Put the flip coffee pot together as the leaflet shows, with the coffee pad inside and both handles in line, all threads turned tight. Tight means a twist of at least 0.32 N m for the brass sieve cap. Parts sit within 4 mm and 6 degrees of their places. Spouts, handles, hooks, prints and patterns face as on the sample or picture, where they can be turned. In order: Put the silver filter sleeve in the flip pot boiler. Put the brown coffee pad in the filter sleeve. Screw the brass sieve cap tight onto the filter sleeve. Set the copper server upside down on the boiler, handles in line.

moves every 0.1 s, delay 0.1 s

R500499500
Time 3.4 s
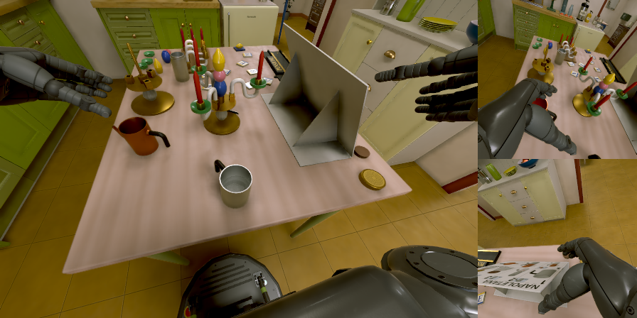C553 R573531315475562574596527510096t515488623i521606624m504606625r487607622l472604602e625508237 L443540315572563530545491411096t515512623i521394624m504394625r487393622l472396602e373562245

R500497499 L500497499
R500491498e501492499 L500490499e502493500
R500482498501500500500e502482499 L500481498501500500500e504486498
R500475498e501473498 L500474498e505479497
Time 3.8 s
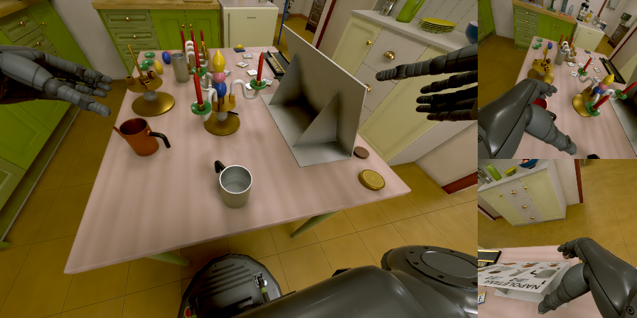C553 R573530316475562574596527510096t515488623i521606624m504606625r487607622l472604602e624509237 L443539316572563530545491411096t515512623i521394624m504394625r487393622l472396602e373563246

R500471499e500470497 L500471498e506476499
R500473500e499470497 L500473500e505477499
R500475501e500471498 L499475501e505478498
R499478501e500472498 L499479501e504479496
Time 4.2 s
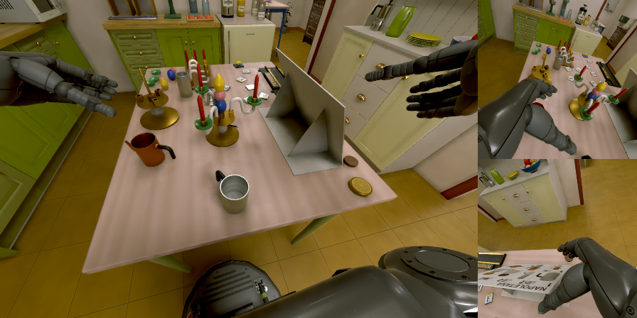C550 R571530321475562575596527510096t515488623i521606624m504606625r487607622l472604602e623509242 L441539321572563531545491411096t515512623i521394624m504394625r487393622l472396602e373564251

R499478501e500473498 L499479501e504480496
R499478501e500473498 L500479501e504480497
R499478501e500473499 L500478501e504479498
R499478501e499473499 L499478501e504479498
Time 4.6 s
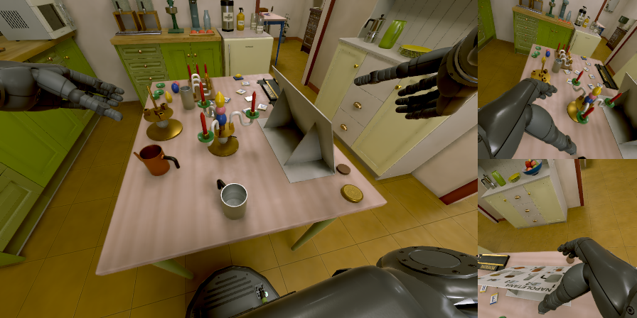C548 R570532325475562575596527510096t515488623i521606624m504606625r487607622l472604602e621508246 L440540325572563531545491411096t515512623i521394624m504394625r487393622l472396602e374566254

R499479501e499474499 L499480501e504481498
R499482502499500500500e500475500 L499483502499500500500e504483498
R499487502e501478502 L499488502e503487497
Le502495498
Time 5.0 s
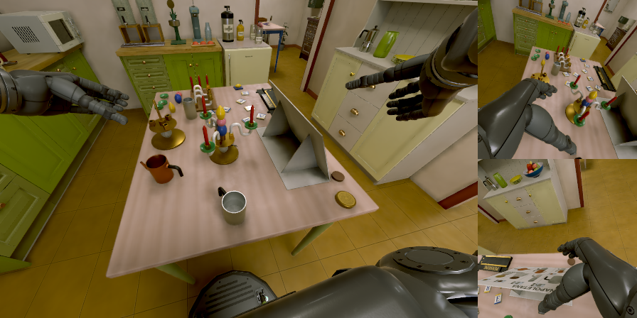C547 R569534329475562574596527510096t515488623i521606624m504606625r487607622l472604602e620507249 L439542329572563530545491411096t515512623i521394624m504394625r487393622l472396602e374568256

R500499501
hold
hold
L499499500
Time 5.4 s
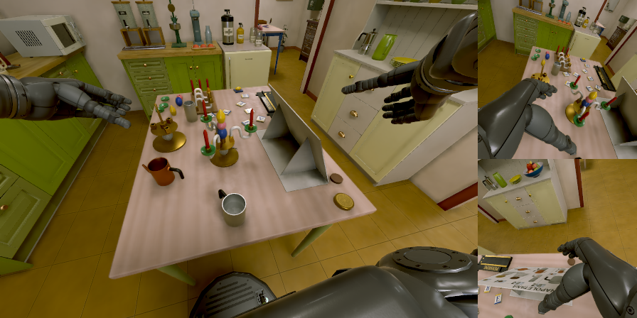C546 R569535330475562574596527510096t515488623i521606624m504606625r487607622l472604602e620506250 L438544329572563530545491411096t515512623i521394624m504394625r487393622l472396602e374569256

hold
B497503503
B490512511
L499499499 B481523521
B472534531
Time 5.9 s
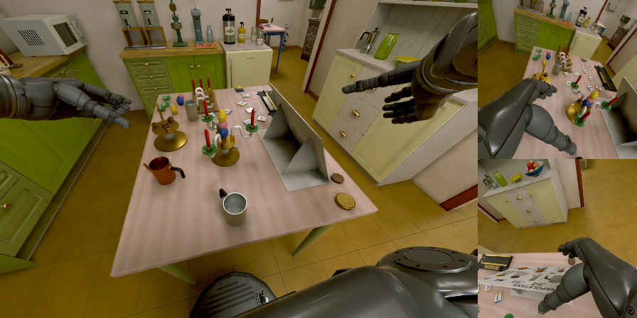C547 R569536330474562574596528510096t515488623i521606624m504606625r487607622l472604602e619506248 L438544329571563530545490411096t515512623i521394624m504394625r487393622l472396602e373569254

B465541537
B461546542
B460546543
B462544541
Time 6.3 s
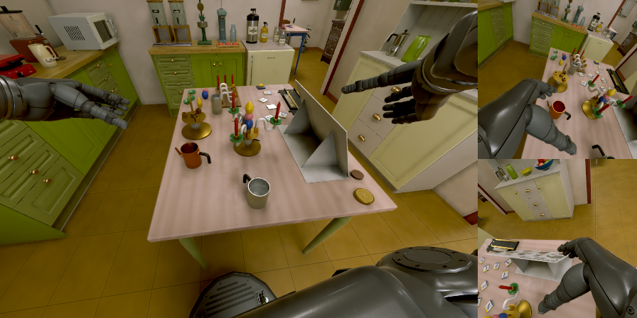C546 R568535329475562574596527510096t515488623i521606624m504606625r487607622l472604602e620505249 L438544329572563530546491411096t515512623i521394624m504394625r487393622l472396602e374569255

B468537535
B475529527
B484519518
hold
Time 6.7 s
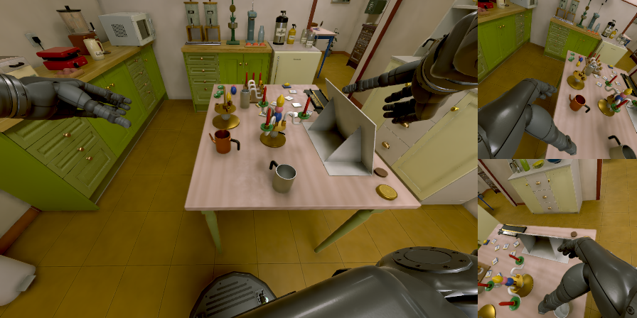C546 R569535330475562574596527510096t515488623i521606624m504606625r487607622l472604602e622506251 L439544330572563530545491411096t515512623i521394624m504394625r487393622l472396602e376569258

B501504499
B504507492
B506514488
B508520483
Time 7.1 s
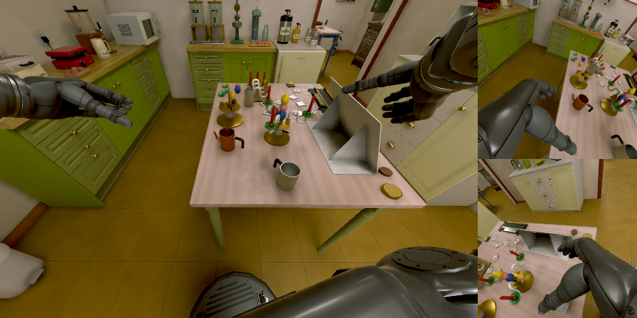C546 R569536330474562574596528510096t515488623i521606624m504606625r487607622l472604602e619506250 L439544330571563530545490411096t515512623i521394624m504394625r487393622l472396602e373569256

B510527478
B512532473
B515537469
B517542465
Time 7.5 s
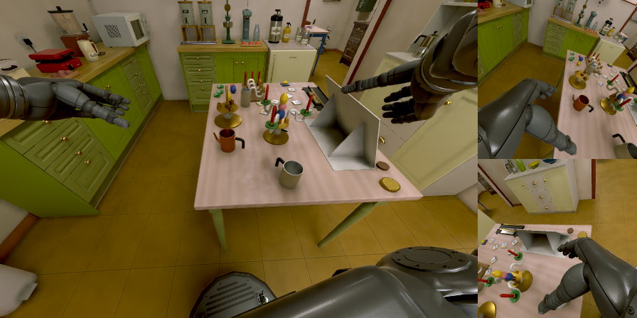C546 R568535330475562574596527510096t515488623i521606624m504606625r487607622l472604602e619505250 L438544329572563530546491411096t515512623i521394624m504394625r487393622l472396602e374569256

B520546461
B522550457
B524554453
B524558451
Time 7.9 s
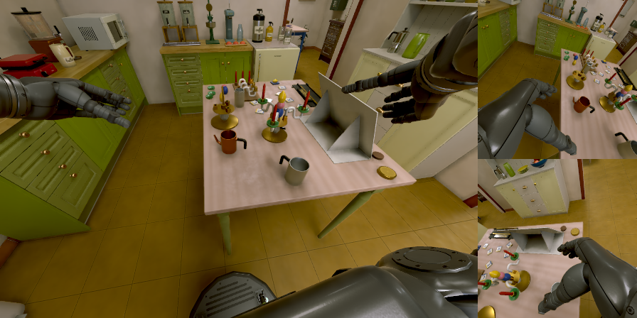C546 R569535330474562574596527510096t515488623i521606624m504606625r487607622l472604602e619506250 L438544329571563530546491411096t515512623i521394624m504394625r487393622l472396602e374569256

B526561448
B527563446
B529564445
B530567443
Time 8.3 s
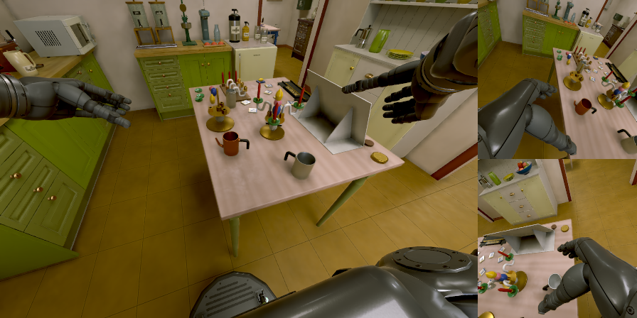C546 R569535330475562574596527510096t515488623i521606624m504606625r487607622l472604602e620506250 L438544330572563530546491411096t515512623i521394624m504394625r487393622l472396602e375569257

B530567442
B530568442
B530567442
B529566443
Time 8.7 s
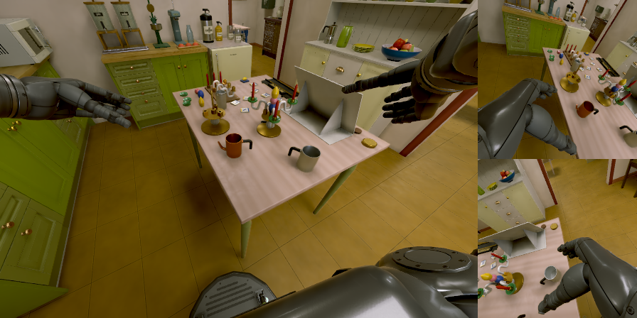C546 R569535330475562574596527510096t515488623i521606624m504606625r487607622l472604602e620506250 L438544330572563530545491411096t515512623i521394624m504394625r487393622l472396602e375569256

B529566443
B528564445
B528562447
R500500502 B526560449
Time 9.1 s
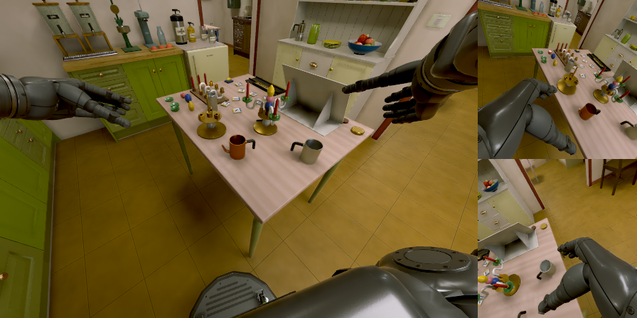C546 R569535330475562574596527510096t515488623i521606624m504606625r487607622l472604602e621506250 L439544329572563530545491411096t515512623i521394624m504394625r487393622l472396602e375569257

B525558451
B523553454
B522550457
B519545462
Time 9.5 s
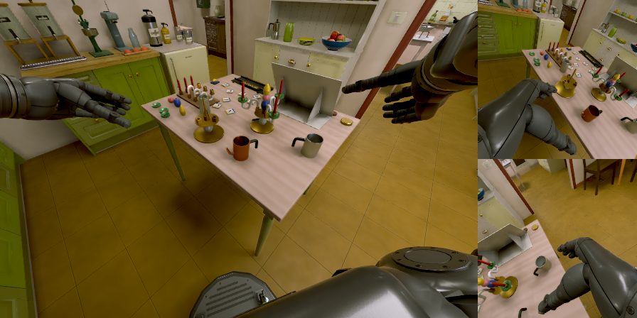C546 R569535330475562574596527510096t515488623i521606624m504606625r487607622l472604602e621506250 L439544329572563530545491411096t515512623i521394624m504394625r487393622l472396602e375569256

B517541465
B514535470
B512530474
B510525479
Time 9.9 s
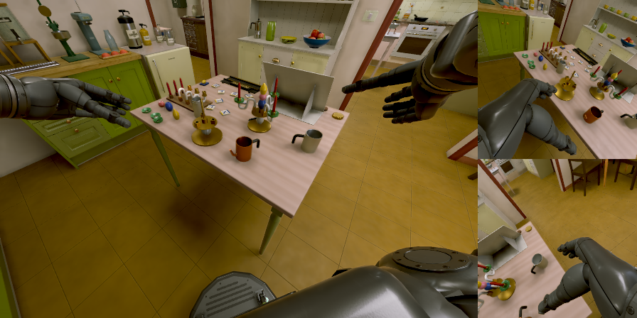C546 R569535330475562574596527510096t515488623i521606624m504606625r487607622l472604602e621506250 L439544329572563530545490411096t515512623i521394624m504394625r487393622l472396602e375569256

B508519484
B505513489
B503507494
B503503499
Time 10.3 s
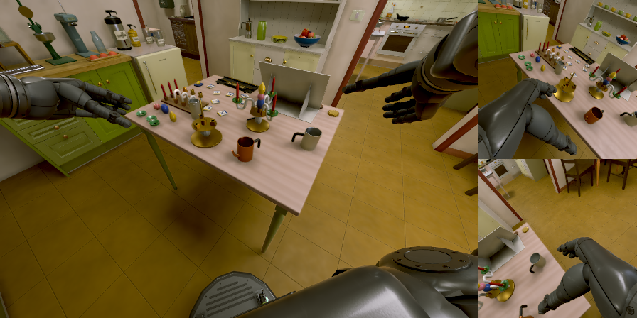C546 R569535330475562574596527510096t515488623i521606624m504606625r487607622l472604602e621506250 L439544329572563530545490411096t515512623i521394624m504394625r487393622l472396602e375569256

B509502503
B519504508
B530506512
B540509517
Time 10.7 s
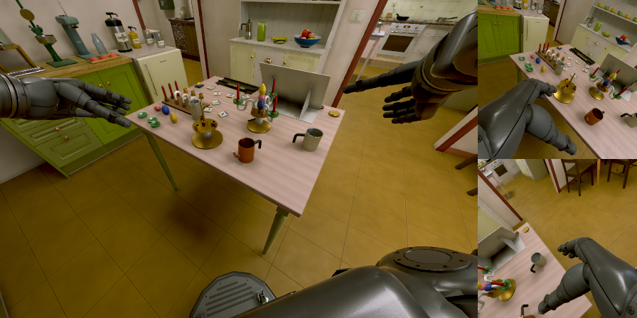C546 R569535330474562574596527510096t515488623i521606624m504606625r487607622l472604602e619506252 L438543330571563530546491411096t515512623i521394624m504394625r487393622l472396602e373569258

B549511520
B556513523
B560513524
B563514526
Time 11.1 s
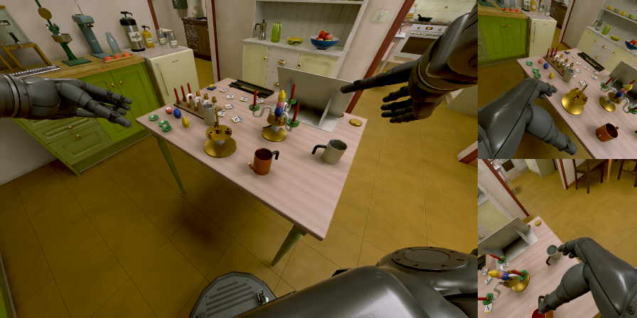C546 R568535331475562574596527510096t515488623i521606624m504606625r487607622l472604602e620505250 L438544330572563530546490412096t515512623i521394624m504394625r487393622l472396602e374569256

B564515527
B562515526
B561514525
B557512524
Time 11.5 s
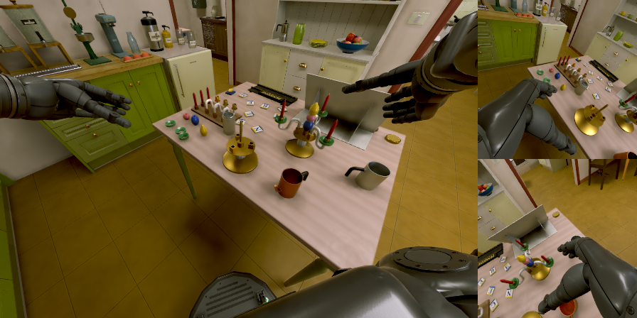C546 R569535330475562574596527510096t515488623i521606624m504606625r487607622l472604602e620506249 L438544329572563530546491411096t515512623i521394624m504394625r487393622l472396602e374569256

B551511521
B543510518
B533508514
B523505510
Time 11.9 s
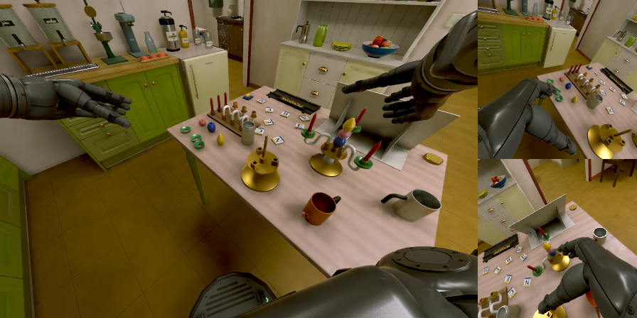C547 R569535330475563574596527510096t515488623i521606624m504606625r487607622l472604602e620506248 L438544329572563530545490411096t515512623i521394624m504394625r487393622l472396602e375569255

B512502505
hold
hold
hold
